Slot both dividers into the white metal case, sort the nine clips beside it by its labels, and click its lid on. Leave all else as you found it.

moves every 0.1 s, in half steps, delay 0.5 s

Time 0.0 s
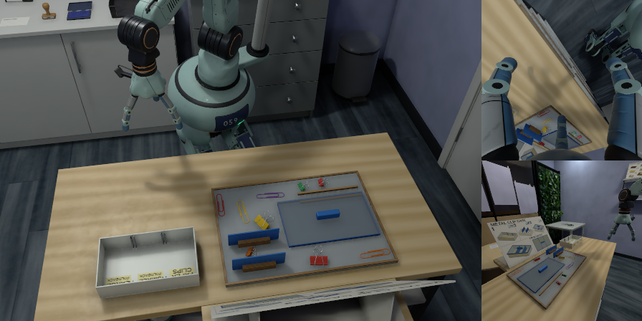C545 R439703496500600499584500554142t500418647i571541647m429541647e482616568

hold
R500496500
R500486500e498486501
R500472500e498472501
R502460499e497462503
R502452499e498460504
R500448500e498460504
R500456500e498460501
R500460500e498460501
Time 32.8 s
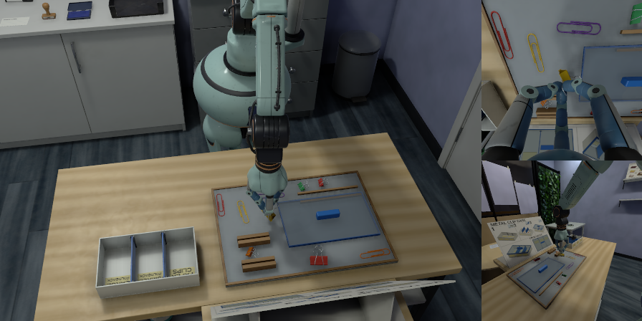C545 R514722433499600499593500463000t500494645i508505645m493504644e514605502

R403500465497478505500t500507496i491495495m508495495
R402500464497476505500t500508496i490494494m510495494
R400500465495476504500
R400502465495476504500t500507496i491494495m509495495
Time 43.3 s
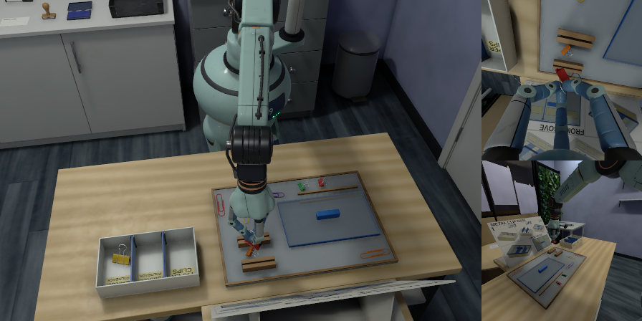C545 R503712403501599486598496479000t500492645i508504645m494503644e507617492

R399502488493536498500
R399502488493534498500
R399500488493534498500
R399502488493536498500
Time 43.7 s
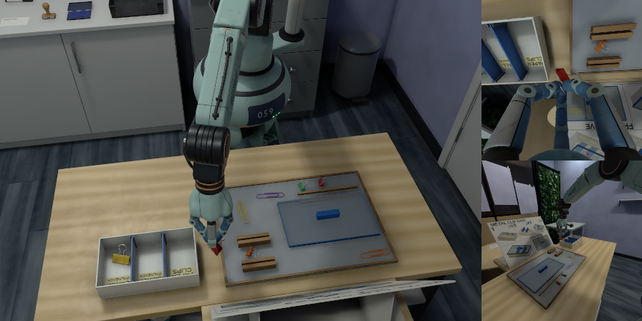C545 R481712400499598481589492454000t500492645i508504645m494503644e497619492

R399506488493536498500
R402508488493534498500
R407510488493532498500
R420512491493528498500m507496496
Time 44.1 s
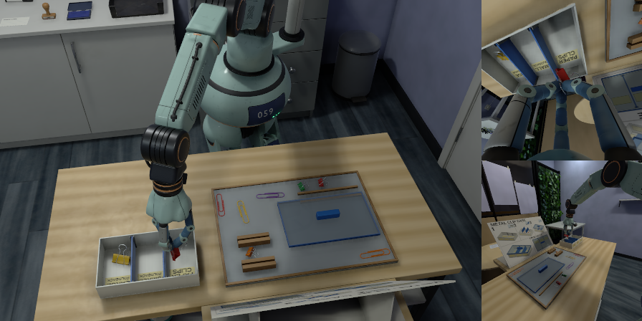C545 R458712398495597477573488433000t500492645i508504645m494503644e487624491

R452508494494518500500
hold
Ri494497497m507497496
hold
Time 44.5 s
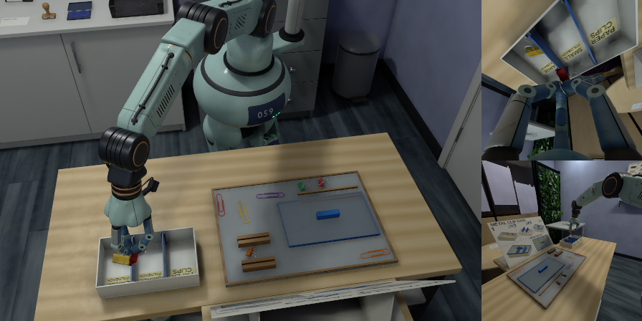C545 R436713395491596475553483417000t500492645i508504645m494503644e476635489

R500506500
R500534500
R502564499501500502500
R502570499
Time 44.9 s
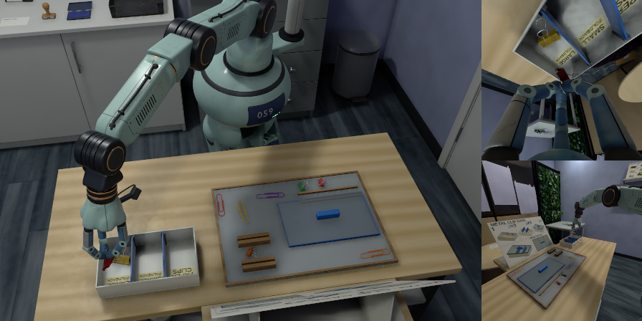C545 R425714394488595473541479411000t500492645i508504645m494503644e470643488

R502558499t500503498i495498497m505497497
R500534500t500501499i498499499m502499499
R500510500t500499500i501501500m499501500
R500500500t500497500i503502500m497502500
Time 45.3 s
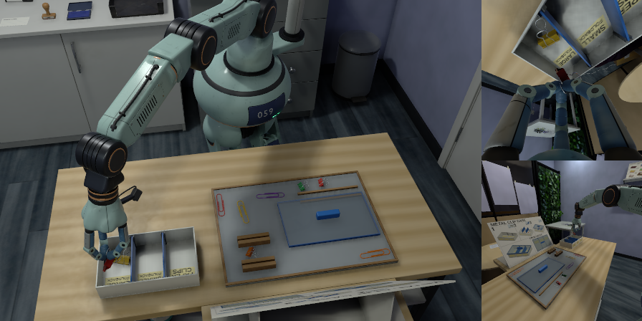C545 R425717394488595473541479411000t500492645i509505645m494503644e470644488

Rt500495500i504503500m496503500
Rt500492501i507504501m492505501
Rt500493501i505503501
Rm494504502
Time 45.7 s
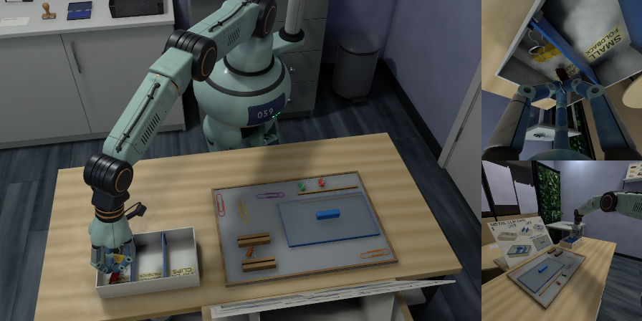C545 R425729394487596473541480411001t500491645i509505645m494503645e470650487

Rt500497501
hold
hold
R510468505502498499500
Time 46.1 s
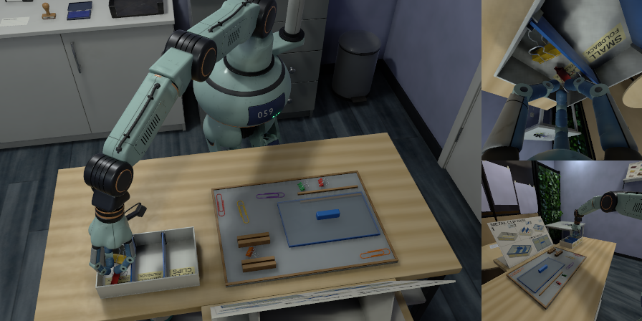C545 R425729394487595473541480411011t500486645i513507645m489506645e470650487

R523442514502496499500
R552452532504494499500
R576478547507494499500
R587494554507494499500
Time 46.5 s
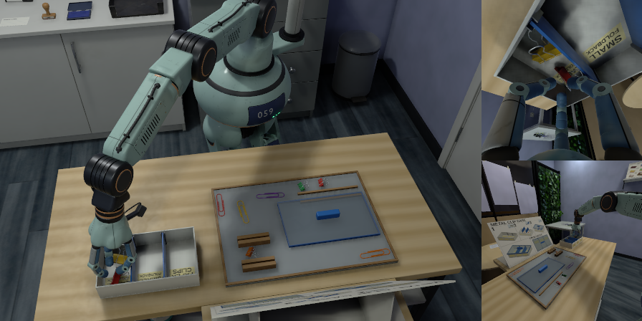C545 R425729394487595473541480411021t500481646i516509646m484509647e470650487

R590498554507492499500i501501500
R591500556509492498500
R590500554507492496500
R590500554507492496500
